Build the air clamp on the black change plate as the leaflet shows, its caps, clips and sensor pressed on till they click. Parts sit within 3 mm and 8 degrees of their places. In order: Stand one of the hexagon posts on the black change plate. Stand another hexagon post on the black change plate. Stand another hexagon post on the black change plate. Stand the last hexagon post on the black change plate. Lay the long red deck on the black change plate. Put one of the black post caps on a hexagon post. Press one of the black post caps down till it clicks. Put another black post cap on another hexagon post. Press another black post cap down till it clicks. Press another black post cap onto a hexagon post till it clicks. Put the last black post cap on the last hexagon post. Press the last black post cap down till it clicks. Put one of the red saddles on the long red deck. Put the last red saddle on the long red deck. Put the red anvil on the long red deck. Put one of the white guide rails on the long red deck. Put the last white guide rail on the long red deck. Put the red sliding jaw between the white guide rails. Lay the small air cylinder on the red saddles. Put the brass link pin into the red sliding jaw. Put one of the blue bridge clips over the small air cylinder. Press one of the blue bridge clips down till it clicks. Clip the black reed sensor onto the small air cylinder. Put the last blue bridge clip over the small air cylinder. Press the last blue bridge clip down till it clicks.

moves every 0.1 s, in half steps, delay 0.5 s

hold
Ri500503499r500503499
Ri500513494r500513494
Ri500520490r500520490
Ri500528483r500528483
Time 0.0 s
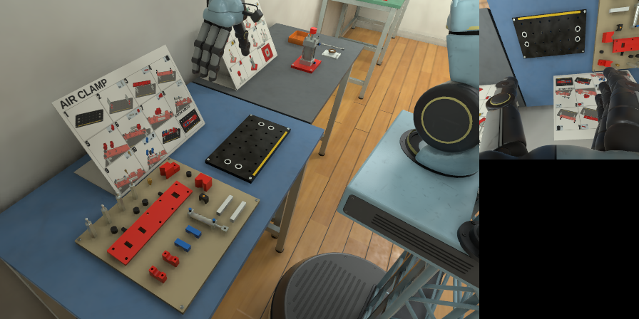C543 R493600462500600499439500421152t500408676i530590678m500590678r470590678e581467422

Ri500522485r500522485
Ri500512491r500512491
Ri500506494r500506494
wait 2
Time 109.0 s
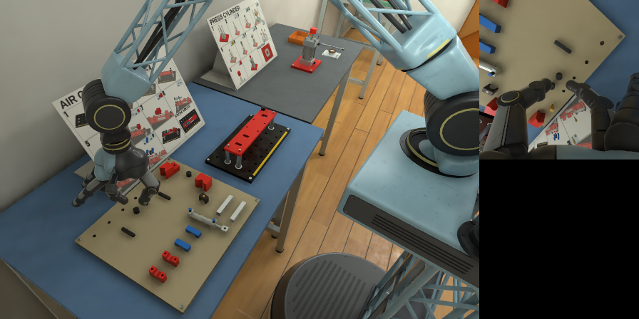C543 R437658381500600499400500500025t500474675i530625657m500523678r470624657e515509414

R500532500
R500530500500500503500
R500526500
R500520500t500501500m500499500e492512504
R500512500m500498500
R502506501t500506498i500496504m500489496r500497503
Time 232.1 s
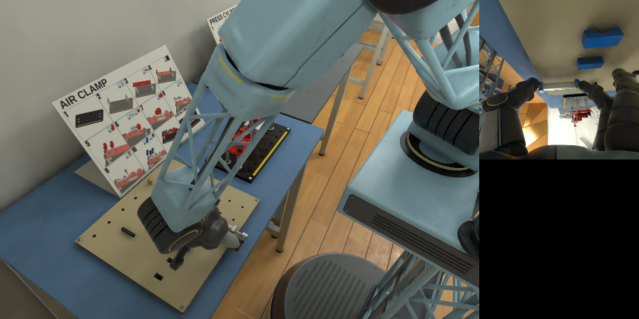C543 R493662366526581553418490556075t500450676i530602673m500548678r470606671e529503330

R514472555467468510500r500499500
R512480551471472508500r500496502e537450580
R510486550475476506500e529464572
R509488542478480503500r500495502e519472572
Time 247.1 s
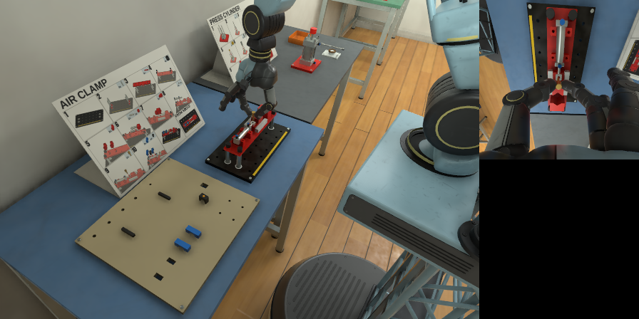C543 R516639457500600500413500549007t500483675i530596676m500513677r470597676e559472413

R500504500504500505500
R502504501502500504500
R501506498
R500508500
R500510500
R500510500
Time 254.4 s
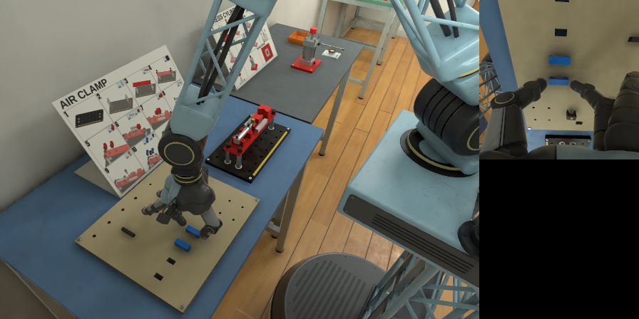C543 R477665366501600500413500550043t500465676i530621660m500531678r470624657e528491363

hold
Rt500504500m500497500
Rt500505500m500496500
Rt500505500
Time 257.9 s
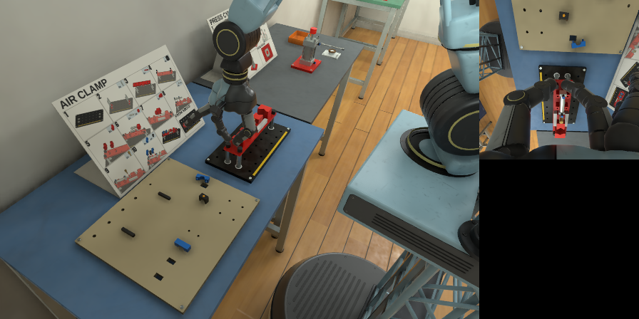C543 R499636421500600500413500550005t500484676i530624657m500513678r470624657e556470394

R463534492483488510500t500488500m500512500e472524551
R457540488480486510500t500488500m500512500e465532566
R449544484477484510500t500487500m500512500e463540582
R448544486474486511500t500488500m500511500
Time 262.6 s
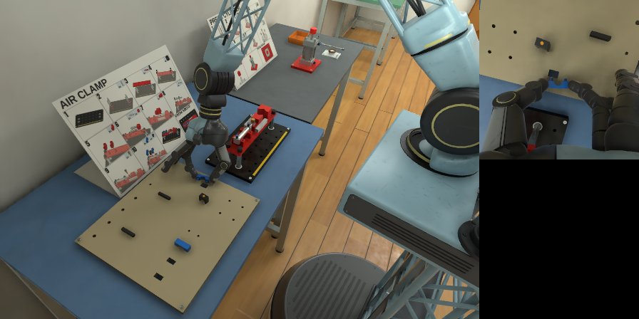C543 R479667413490594467405501530035t500468675i530606671m500527678r470607670e535497433

Ri500506497m500496499r500506496
Ri500504497r500505497
hold
R500484500
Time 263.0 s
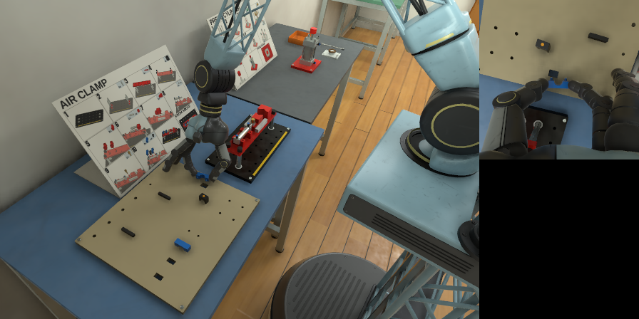C543 R479664413490594467405500530036t500468676i530602672m500527678r470603673e537495432

R500458500i500502499r500501499
R503438502507500498500
R509432504520502493500e529442419
R511438506528504489500e525444406
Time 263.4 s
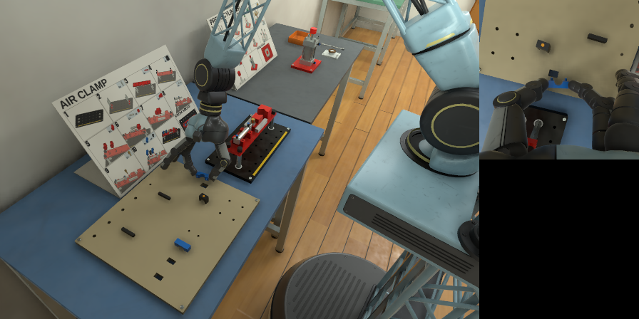C543 R479664413490594467405500530036t500468676i530608669m500528678r470609669e537495432

R516450509531504488500m500495499e515454404
R516460515532504487500t500504499i500498502m500494499r500498501e508466406
R516466515534504488500t500505498i500495503m500493498r500495503e506474409
R520470517537506488500t500506498i500493504m500492498r500494504e504482415
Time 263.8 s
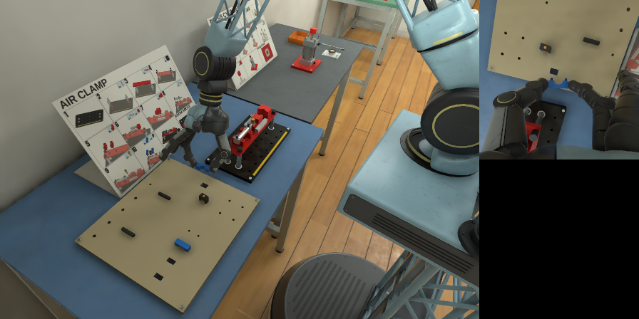C543 R480653415491596473405500531036t500468676i530610668m500528678r470610668e542485422

R523474520539506484500r500494504e499488422
R525476524540504483500i500493503r500493504e494496428
R527476528544506481500i500494503r500494503e488502433
R533476532548506479500e482508444
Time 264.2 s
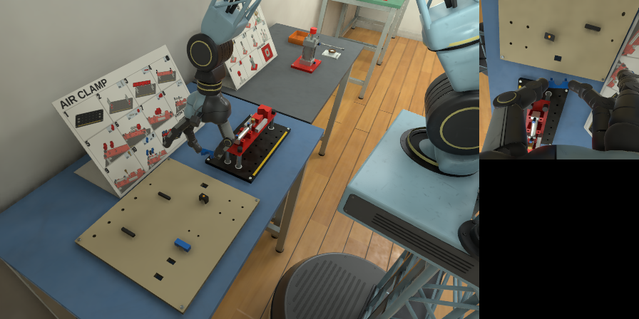C543 R483644418498600493406500534036t500468676i530610669m500527678r470609668e545479408

R536478535554506478500e470518453
R538480539556508475500e455528444
R537482540558508473500e441542433
R537488540556506472500
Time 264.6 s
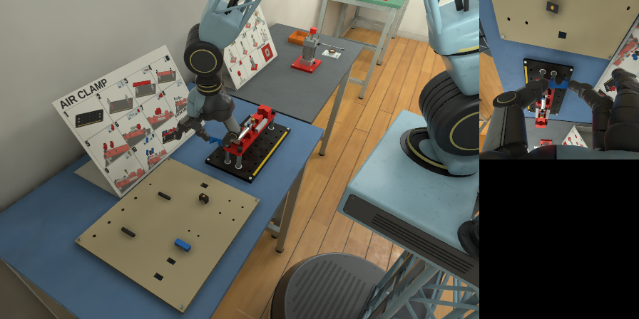C543 R489638424510597524408501539035t500468675i530600673m500527678r470600674e546475389

R537502540556506472500
R535514536553506472500e407586460
R528530529545506476500e408592476
R522542524534504481500e417596470
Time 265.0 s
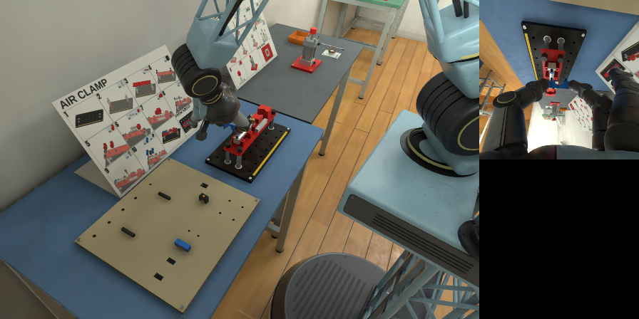C543 R497633432526581553410500543035t500469675i530598674m500527678r470599674e541478382

R513548512522502487500e436586459
R505546504e456564469
R503536502504500498500t500504499m500493498
R503524502i500503499r500502499
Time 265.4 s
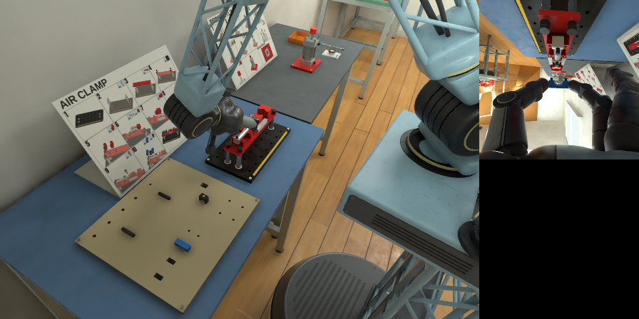C543 R506634442543546578413500549035t500469675i530598674m500527678r470599674e521496370

R500514500t500503500i500506497m500495499r500505497
R500506500i500508496r500508496
R500502500i500507496r500508496
Ri500506497r500506497
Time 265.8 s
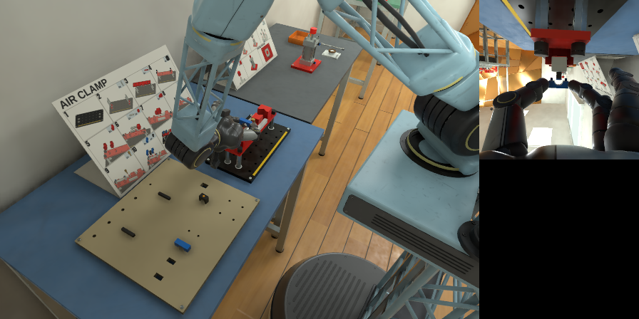C543 R507642443546535581413500550035t500468675i530598674m500527678r470599674e511509364

hold
Ri500502498r500502498
hold
hold
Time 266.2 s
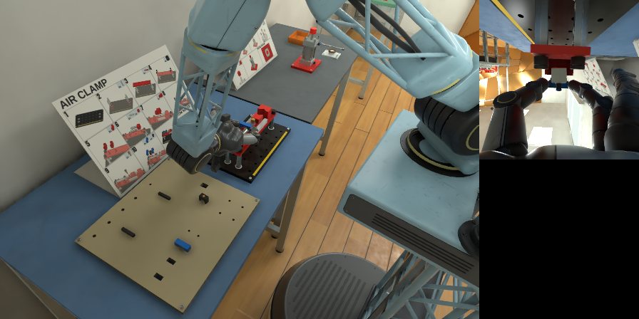C543 R507645443546535581413500550036t500468676i530605671m500527678r470604671e509512364

R500500503
R502502504
R504504505501500498500
R504502505
R502502504501500498500
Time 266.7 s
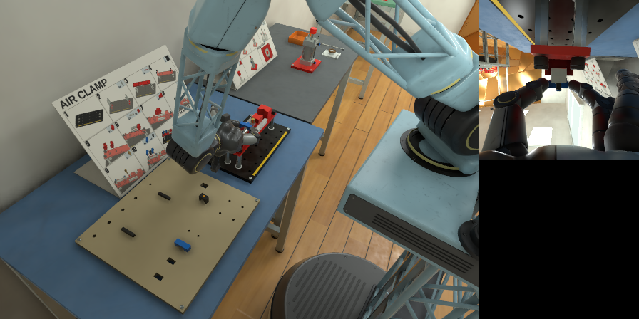C543 R507645443546535581413500550036t500468676i530609669m500527678r470609668e509512364

R502504501
R500506500
R500508500
R502510501
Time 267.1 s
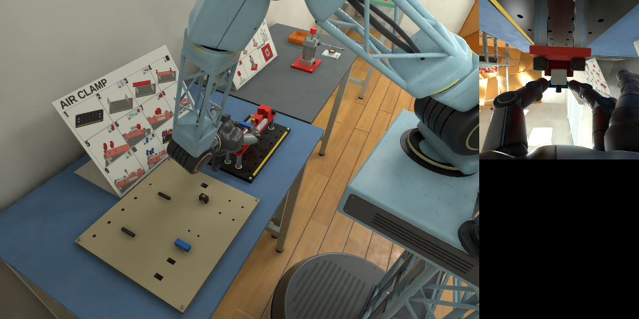C543 R508646444547535581413500550036t500468676i530609668m500527678r470609668e508513364

R502510501
R500508500
R500508500
R500508500
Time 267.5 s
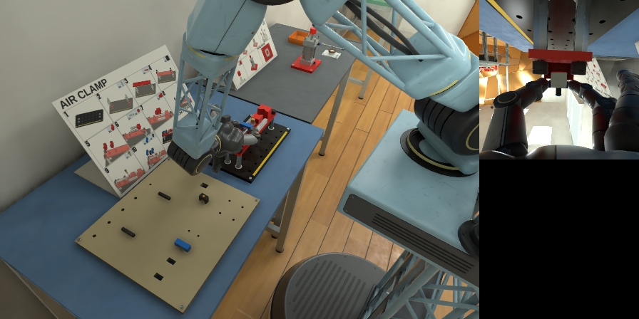C543 R508647444547534582413500550036t500468676i530609668m500527678r470609668e507515364

R500498500
hold
hold
hold
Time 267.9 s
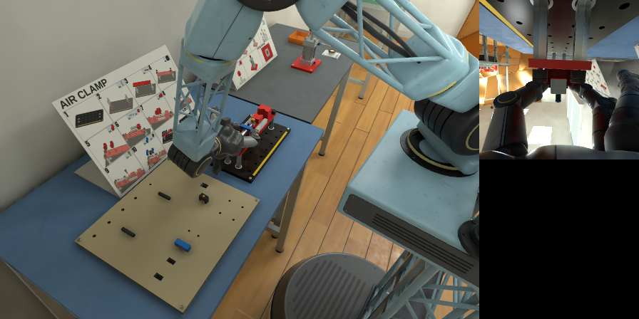C543 R508648444547534582413500550036t500468676i530609668m500527678r470609668e507516364

hold
hold
Rt500502499m500497499r500500501
Rt500501500m500499500r500500501
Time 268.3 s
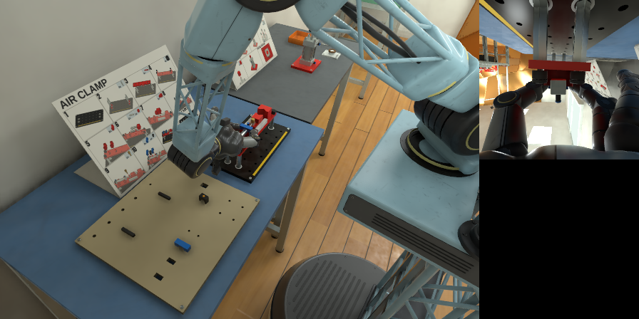C543 R508648444547534582413500550036t500468676i530609668m500527678r470609668e507516363

Rt500499500m500501500r500499500
Rr500499500
Rt500499500m500501500
Rt500498500m500501500
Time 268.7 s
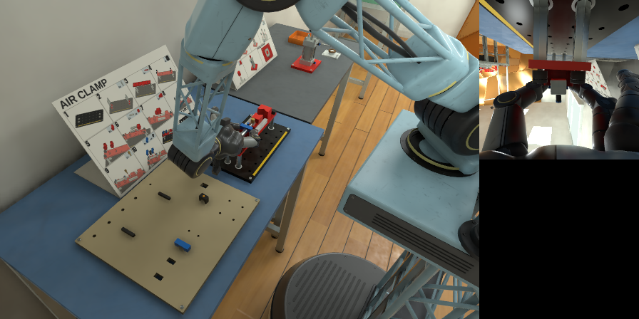C543 R508648444547534582413500550036t500468676i530609668m500527678r470609668e507516363

Rt500497500m500503500
Rt500497500
Rt500499500i500507496m500503500r500507495
Ri500510493r500511493
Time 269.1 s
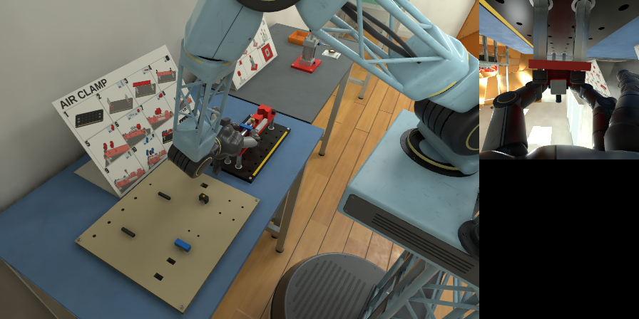C543 R508648444547534582413500550038t500467676i530609668m500529678r470609668e507516363

R500498500t500499500i500510492m500503500r500510493
R500494500i500508493r500509493
R502486501498500499500i500506495
R502470501496500502500i500503498
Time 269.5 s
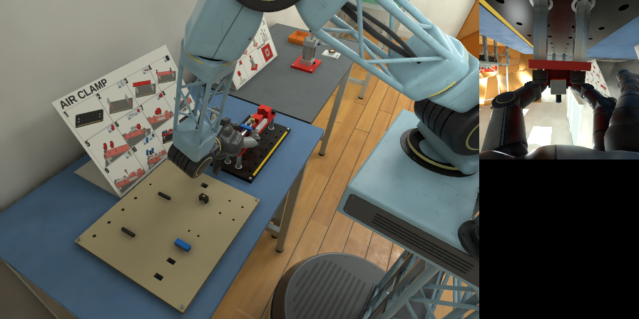C543 R508648444547534582413500550043t500465676i530609668m500531678r470609668e507516363

R502462501487500508500i500502499r500502498e538442509
R502470501470500517500i500501499e560418510
R503482502456500525500t500503500m500497500r500501499e575406514
R502484507448500529500t500506500m500494500e584404525
